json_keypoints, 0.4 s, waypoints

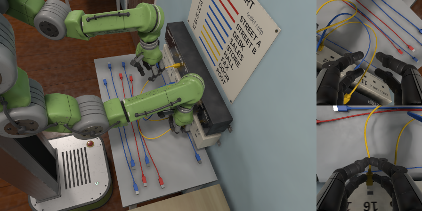R 522 -168 117, 0 0 -100, 1 100 0, 0, tips 18 -4 148, 18 6 146, -18 12 146, -18 -11 145. L 459 30 227, 8 0 -100, -56 83 -5, 21, tips 18 19 147, 18 -18 147, -18 -19 147, -18 19 147. Base. Camera 254 -530 925, 23 49 -84, 95 -29 10
{"right": {"points": [522.2, -167.8, 236.9, 522.1, -177.6, 116.9, 522.3, -157.6, 116.9], "thumb": [17.7, -4.0, 147.5], "index": [18.4, 5.8, 146.3], "middle": [-18.4, 11.9, 146.1], "ring": [-18.4, -11.1, 145.3]}, "left": {"points": [449.8, 30.4, 346.7, 447.7, 47.2, 226.1, 470.7, 13.0, 228.0], "thumb": [18.3, 19.1, 146.6], "index": [18.4, -18.2, 146.7], "middle": [-18.4, -18.6, 146.9], "ring": [-18.4, 19.1, 146.6]}, "base": [0.0, 0.0, 0.000]}

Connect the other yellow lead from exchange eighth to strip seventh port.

{"right": {"points": [530.4, -166.8, 235.7, 530.3, -176.6, 115.7, 530.5, -156.6, 115.8], "thumb": [18.2, 30.4, 123.3], "index": [18.4, -37.2, 112.2], "middle": [-18.4, -31.2, 114.6], "ring": [-18.4, 29.8, 115.9]}, "left": {"points": [449.9, 30.4, 346.7, 447.6, 47.3, 226.1, 470.9, 12.8, 228.0], "thumb": [18.3, 18.9, 146.5], "index": [18.4, -18.8, 146.5], "middle": [-18.4, -18.3, 146.8], "ring": [-18.4, 19.2, 147.0]}, "base": [-0.1, 0.0, 0.000]}
